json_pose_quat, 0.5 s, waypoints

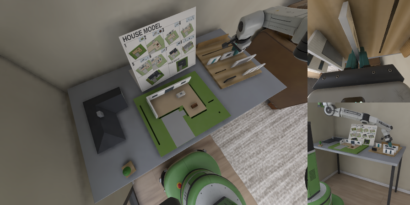R 730 -584 827, -4 -43 -90, 100 -10 0, 11. Base. Head -29 69. Camera 492 168 1348, 32 -17 -93, -48 -88 0
{"arm": {"position": [0.730, -0.584, 0.827], "rotation": [0.148, 0.722, 0.656, -0.164], "gripper": 0.011}, "base": [0.000, 0.000, 0.000], "head": [-0.498, 1.199]}

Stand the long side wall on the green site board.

{"arm": {"position": [0.715, -0.539, 0.892], "rotation": [0.166, 0.654, 0.723, -0.150], "gripper": 0.000}, "head": [-0.499, 1.197]}
